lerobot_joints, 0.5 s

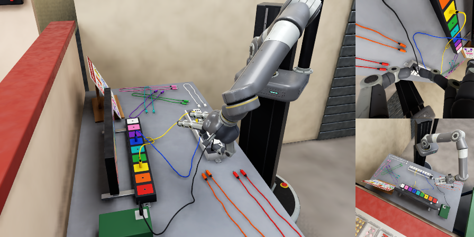R joints -36 51 -38 84 -22 88 75, 593 5 965, -31 -44 -85, -7 -88 48, 17, tips 0 -21 158, 30 124 157, 0 19 160, -30 124 158. Torso joints 778. Base. Camera 1370 367 1535, -74 -47 -48, -53 85 -1
{"j1.pos": -36.2, "j2.pos": 50.7, "j3.pos": -38.2, "j4.pos": 84.3, "j5.pos": -21.5, "j6.pos": 88.2, "j7.pos": 75.0, "grip.pos": 11, "thumb_x.pos": 0.0, "thumb_y.pos": -21.3, "thumb_z.pos": 157.7, "index_x.pos": 30.3, "index_y.pos": 124.5, "index_z.pos": 157.1, "middle_x.pos": 0.0, "middle_y.pos": 19.3, "middle_z.pos": 160.1, "ring_x.pos": -30.3, "ring_y.pos": 123.6, "ring_z.pos": 158.0, "t1.pos": 778.4, "forward.pos": 0.0, "left.pos": 0.0, "turn_left.pos": 0.0}

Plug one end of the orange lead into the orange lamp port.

{"j1.pos": -37.3, "j2.pos": 59.5, "j3.pos": -46.8, "j4.pos": 75.5, "j5.pos": -17.6, "j6.pos": 101.8, "j7.pos": 101.6, "grip.pos": 12, "thumb_x.pos": 0.0, "thumb_y.pos": -21.2, "thumb_z.pos": 157.8, "index_x.pos": 30.3, "index_y.pos": 124.8, "index_z.pos": 156.8, "middle_x.pos": 0.0, "middle_y.pos": 19.4, "middle_z.pos": 160.0, "ring_x.pos": -30.3, "ring_y.pos": 125.1, "ring_z.pos": 157.2, "t1.pos": 778.4, "forward.pos": -0.1, "left.pos": 0.0, "turn_left.pos": 0.0}
